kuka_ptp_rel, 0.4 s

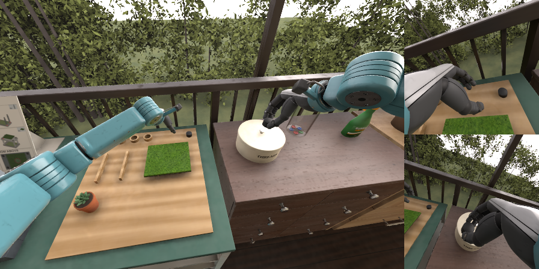R joints 104 63 -89 123 67 -65 83, 498 -202 273, 7 37 -93, 99 -17 0, 22, tips 15 28 124, 24 66 125, 6 66 125. L joints 66 24 -62 78 28 -70 85, 658 138 111, 18 -33 -93, -87 -49 1, 44, tips 15 -17 124, 24 -76 125, 6 -76 125. Torso joints 337. Base. Head 0 44. Camera 141 0 557, 72 0 -69, 0 -100 0

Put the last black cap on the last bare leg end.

R: GRIP(8.1)
L: PTP_REL {A1 2.65, A2 -13.67, A3 -0.99, A4 -22.40, A5 -2.12, A6 9.46, A7 -3.22}
L: GRIP(44.1)
